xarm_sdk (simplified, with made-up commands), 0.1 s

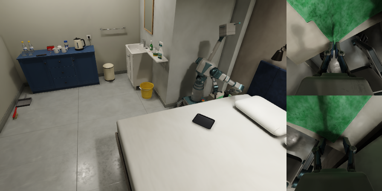R 420 -169 362, 8 2 -100, 61 -79 3, 54. L 382 0 354, 19 -10 -98, -49 -87 -1, 4. Base. Camera -1383 -1871 1956, 22 80 -57, 97 -26 0
right.set_servo_cartesian([419.9, -168.6, 362.2, 178.5, -4.3, 37.8])
right.set_gripper_position(475)
left.set_servo_cartesian([381.5, -0.3, 354.1, -179.5, -12.1, -29.4])
left.set_gripper_position(35)
base.move(0.0, 0.0, 0.0)

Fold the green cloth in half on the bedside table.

right.set_servo_cartesian([417.0, -171.8, 359.5, 179.2, -3.1, 39.9])
right.set_gripper_position(525)
left.set_servo_cartesian([382.1, -0.4, 352.6, -179.7, -12.1, -29.4])
left.set_gripper_position(51)
base.move(0.1, 0.3, 0.0)
